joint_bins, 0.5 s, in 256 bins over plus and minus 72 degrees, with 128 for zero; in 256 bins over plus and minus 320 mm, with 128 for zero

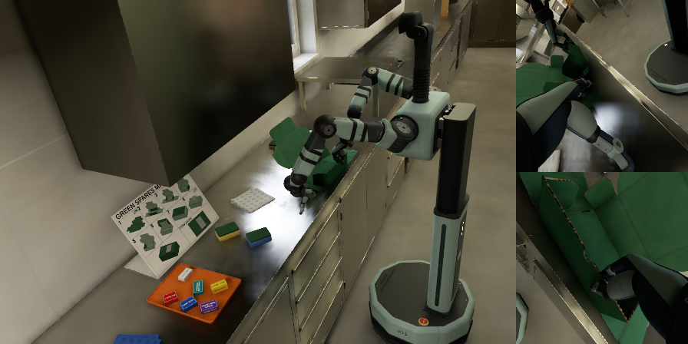R joints 112 4 58 111 54 15 -1, 423 16 953, -20 -5 -98, 94 26 -20, 0, tips 14 33 104, 18 43 105, 5 41 105, -10 37 101. L joints 122 39 -26 89 -43 -42 -103, 400 393 924, -1 2 -100, -12 99 2, 81, tips 13 31 89, 18 -110 89, 4 -111 91, -11 -111 88. Torso joints 810. Base. Camera -450 1673 1975, 57 -66 -48, -80 -59 -14

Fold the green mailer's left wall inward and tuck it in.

128 128 128 128 128 128 128 0 128 128 128 128 128 128 128 128 128 128 128 128 125 130 142 113 124 111 137 255 128 127 129 128 129 129 128 129 129 128 130 130 128 128 128 128
